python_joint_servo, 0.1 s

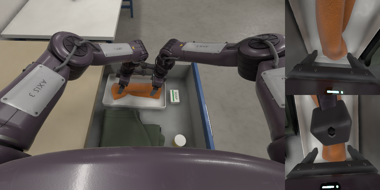R joints 82 16 -117 65 -49 12 58, 558 -57 70, 1 23 -97, 100 -6 0, 100. L joints 83 -6 -133 45 -70 11 53, 570 124 72, 2 34 -94, -100 7 0, 100. Torso joints 717. Base. Head 0 60. Camera 124 -1 730, 49 0 -87, 0 -100 0
right.servo_j([1.435, 0.274, -2.045, 1.133, -0.849, 0.215, 1.007])
right.gripper.move(0.100)
left.servo_j([1.449, -0.103, -2.316, 0.788, -1.222, 0.183, 0.919])
left.gripper.move(0.100)
torso.move(0.717)
base.move(0.000, 0.000, 0.000)
head.move(0.000, 1.049)

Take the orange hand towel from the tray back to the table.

right.servo_j([1.459, 0.311, -2.033, 1.191, -0.861, 0.198, 1.017])
right.gripper.move(0.089)
left.servo_j([1.487, -0.082, -2.291, 0.847, -1.245, 0.174, 0.935])
left.gripper.move(0.087)
head.move(-0.002, 1.050)
